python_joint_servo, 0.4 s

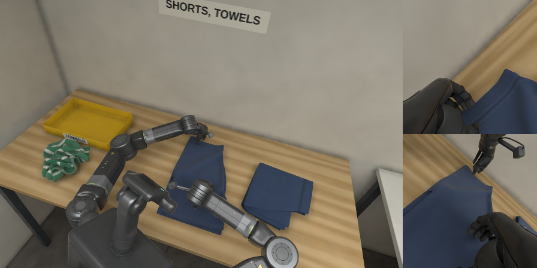R joints 122 28 -84 123 74 -80 72, 459 3 72, -1 2 -100, 90 43 0, 61, tips 15 9 124, 21 85 125, 4 84 125, -13 85 121, -28 88 109. L joints 106 31 -71 71 53 -81 48, 739 218 58, 4 1 -100, -98 -21 -4, 29, tips 15 -25 124, 21 -70 126, 4 -69 125, -13 -67 122, -28 -69 109. Torso joints 106. Base. Camera -36 -334 1010, 59 42 -69, 64 -77 8
right.servo_j([2.130, 0.497, -1.464, 2.143, 1.283, -1.403, 1.264])
right.gripper.move(0.061)
right.move_thumb(0.015, 0.009, 0.124)
right.move_index(0.021, 0.085, 0.125)
right.move_middle(0.004, 0.084, 0.125)
right.move_ring(-0.013, 0.085, 0.121)
right.move_little(-0.028, 0.088, 0.109)
left.servo_j([1.848, 0.539, -1.235, 1.240, 0.920, -1.416, 0.844])
left.gripper.move(0.029)
left.move_thumb(0.015, -0.025, 0.124)
left.move_index(0.021, -0.070, 0.126)
left.move_middle(0.004, -0.069, 0.125)
left.move_ring(-0.013, -0.067, 0.122)
left.move_little(-0.028, -0.069, 0.109)
torso.move(0.106)
base.move(0.000, 0.000, 0.000)

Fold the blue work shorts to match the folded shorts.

right.servo_j([2.089, 0.593, -1.449, 1.957, 1.373, -1.258, 0.884])
right.gripper.move(0.070)
right.move_thumb(0.015, 0.004, 0.124)
right.move_index(0.021, 0.089, 0.125)
right.move_middle(0.004, 0.090, 0.125)
right.move_ring(-0.013, 0.090, 0.121)
right.move_little(-0.028, 0.092, 0.108)
left.servo_j([1.871, 0.636, -1.218, 1.536, 0.961, -1.594, 1.039])
left.gripper.move(0.047)
left.move_thumb(0.015, -0.016, 0.124)
left.move_index(0.021, -0.078, 0.125)
left.move_middle(0.004, -0.078, 0.125)
left.move_ring(-0.013, -0.079, 0.122)
left.move_little(-0.027, -0.080, 0.109)
